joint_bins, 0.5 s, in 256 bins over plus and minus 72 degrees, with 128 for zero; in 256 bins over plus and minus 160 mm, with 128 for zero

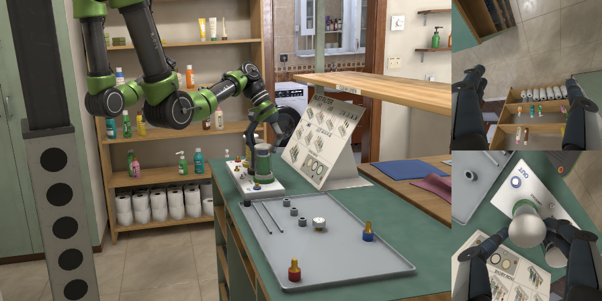R joints -23 9 96 -37 -98 -105, 513 -96 1009, -4 4 -100, -51 86 6, 56, tips 0 -37 145, 12 36 147, -12 36 147. L joints 32 -6 119 -41 -113 -83, 345 462 1051, 17 10 -98, -78 62 -7, 126, tips 0 75 145, 12 -74 147, -12 -74 147. Torso joints 806. Base. Camera -161 -1172 1345, 43 86 -26, 89 -46 -5

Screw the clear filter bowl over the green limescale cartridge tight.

138 118 140 178 167 31 116 128 127 128 128 128 128 128 128 128 128 128 128 128 128 128 255 128 128 128 128 128 128 128 128 128 128 128 128 128
